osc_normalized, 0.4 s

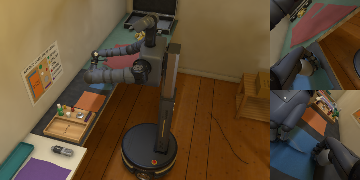R 544 -125 19, -1 1 -100, 4 100 1, 0, tips 15 46 121, 21 53 125, 4 56 124, -12 52 122, -27 53 109. L 388 -126 19, 0 0 -100, 4 100 0, 0, tips 15 -43 122, 20 -57 125, 4 -57 124, -13 -53 122, -28 -56 109. Base. Camera -189 1435 1343, 17 -74 -65, -97 -24 1

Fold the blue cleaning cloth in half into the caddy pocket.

[0.003, -0.001, 0.151, 0.000, 0.000, 0.000, 1.00, 0.000, 0.000, 0.000, 0.002, -0.008, -0.001, 0.000, 0.000, 0.000, 0.000, -0.006, 0.000, 0.000, 0.000, 0.000, 0.000, 0.000, 0.150, 0.000, 0.000, 0.000, 1.00, 0.000, 0.000, 0.000, 0.000, 0.000, 0.000, 0.000, 0.000, 0.000, 0.000, 0.000, 0.000, 0.000, 0.000, 0.000, 0.000, 0.000, 0.000]
